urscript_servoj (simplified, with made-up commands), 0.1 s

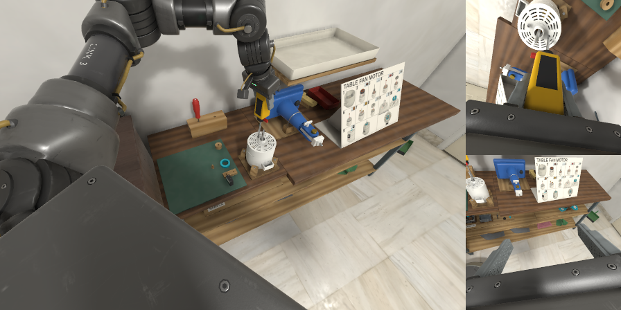R joints 7 83 28 139 -66 2 -92, 450 -379 440, 72 42 -56, 66 -66 35, 110. L joints 106 35 -103 95 -70 -2 134, 629 244 312, 34 -10 -94, 29 96 0, 42. Torso joints 823. Base. Head 33 52. Camera 114 41 712, 52 34 -79, 54 -84 0
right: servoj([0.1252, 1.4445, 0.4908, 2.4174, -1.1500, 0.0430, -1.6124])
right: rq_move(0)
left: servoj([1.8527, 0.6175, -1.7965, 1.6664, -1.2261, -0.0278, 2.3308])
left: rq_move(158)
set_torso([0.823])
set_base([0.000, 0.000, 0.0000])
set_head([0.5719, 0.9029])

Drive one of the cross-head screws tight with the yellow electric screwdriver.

right: servoj([0.1257, 1.4388, 0.4977, 2.4186, -1.1580, 0.0452, -1.6128])
left: servoj([1.8552, 0.6139, -1.7916, 1.6651, -1.2364, -0.0216, 2.3522])
left: rq_move(181)
set_base([0.000, 0.000, 0.0004])
